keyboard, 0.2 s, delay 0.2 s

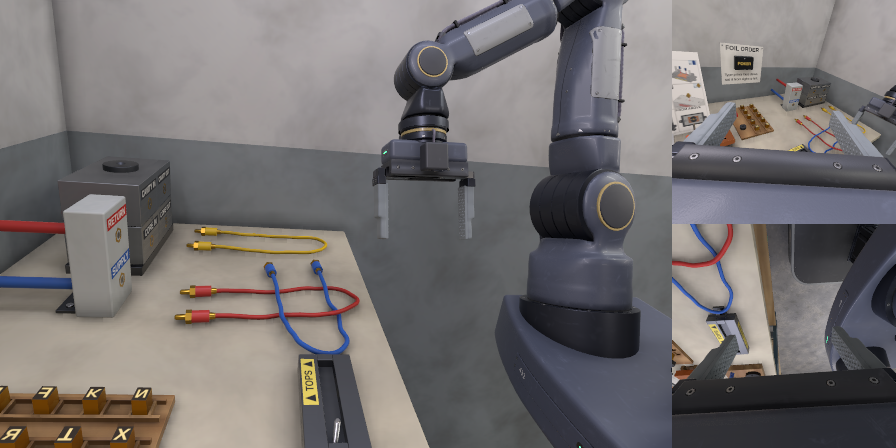R 141 187 542, 9 92 -39, 98 -2 18, 110. L 176 24 176, -87 7 49, 48 -9 87, 110. Base. Camera 348, 3 33 94, 100 -10 0

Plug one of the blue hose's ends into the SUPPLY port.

R> a24 w13 i11 q6 j4
